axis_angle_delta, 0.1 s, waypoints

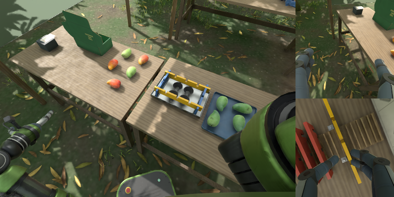R 107 -964 123, -29 -10 -95, -46 89 4, 25, tips 0 -21 145, 12 21 147, -12 20 147. L 471 383 245, 77 28 -57, 34 -94 0, 126, tips 0 75 145, 12 -74 147, -12 -74 147. Base. Head -16 57. Camera 99 -22 808, 53 -15 -84, -27 -96 0

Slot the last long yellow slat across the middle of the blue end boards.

right position: -0.9 -0.2 -1.4; rotation: -0.49 0.51 0.71 9.0; gripper: 2.5; thumb: 0.0 0.0 0.0; index: 0.0 0.0 0.0; middle: 0.0 0.1 0.0
left position: -0.1 0.1 0.0; rotation: -0.99 0.13 0.07 0.1
base: 0.0 0.0 0.0
head: 0.5 0.0
